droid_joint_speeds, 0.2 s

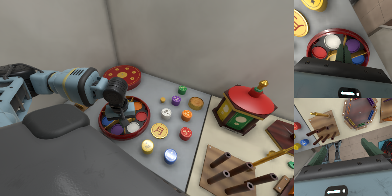R joints 131 64 -85 124 -73 102 -119, 389 -290 282, 1 1 -100, 0 -100 -1, 110. L joints 87 70 -78 133 75 -86 -75, 348 295 64, -2 -1 -100, -68 73 1, 2. Torso joints 430. Base. Head 34 46. Camera 168 45 540, 57 39 -72, 56 -83 0

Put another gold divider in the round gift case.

[0.00, 0.00, 0.00, 0.00, 0.00, 0.00, 0.00, 0.00, -0.03, 0.02, 0.01, -0.07, 0.13, 0.09, -0.14, 1.00, 0.000, 0.000, 0.000, 0.00, 0.00, 0.00]
